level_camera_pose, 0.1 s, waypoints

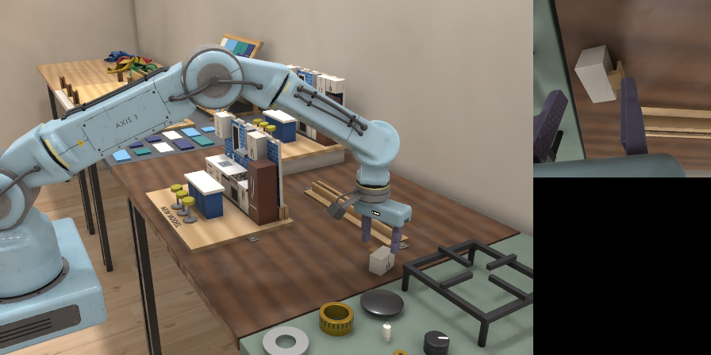R 194 501 894, -1 100 1, -73 -1 68, 54. Base. Camera 568, -1 38 92, 100 2 0
R548625473499600501427499568054 B500500500

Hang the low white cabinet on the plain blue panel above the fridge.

R549627475499600500428499569054
